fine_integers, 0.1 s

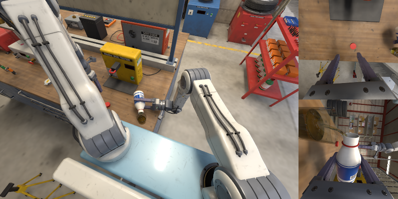R 557 238 90, -26 97 0, 1 1 100, 64. L 518 480 164, 0 0 -100, 13 -99 0, 56. Camera 226 26 707, 52 20 -83, 36 -93 0
55750,23771,9013,2570,-20822,-20700,6420,51779,47980,16425,31326,2096,23,5611

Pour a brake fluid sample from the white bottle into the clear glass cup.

55753,23775,8879,2260,-20815,-20457,5804,51777,47977,16430,31331,2095,32,5611
